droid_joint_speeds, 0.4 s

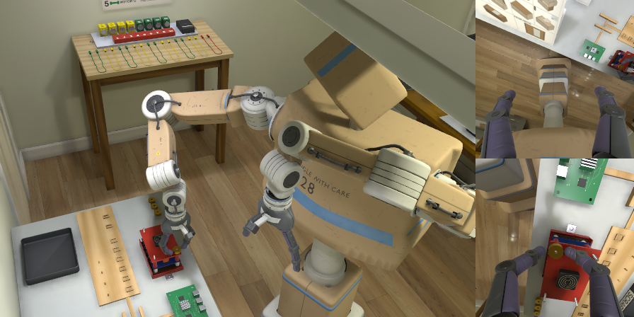R joints 66 65 -102 115 -63 -23 151, 251 -383 914, -1 0 -100, 96 -27 -1, 31, tips 0 -24 146, 0 24 147. L joints 129 -12 -95 91 -75 38 -74, 284 -21 1233, 0 0 -100, 0 -100 0, 126, tips 0 75 146, 0 -74 147. Torso joints 663. Base. Camera 925 390 2095, -60 -50 -62, -66 75 5

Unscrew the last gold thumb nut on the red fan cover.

[-0.01, 0.02, 0.00, 0.02, 0.02, -0.02, 0.01, 0.82, 0.000, 0.009, 0.000, 0.000, -0.014, 0.000, 0.00, 0.00, 0.00, 0.00, 0.00, 0.00, 0.00, 0.00, 0.000, 0.000, 0.000, 0.000, 0.000, 0.000, 0.000, 0.000, 0.000, 0.000]
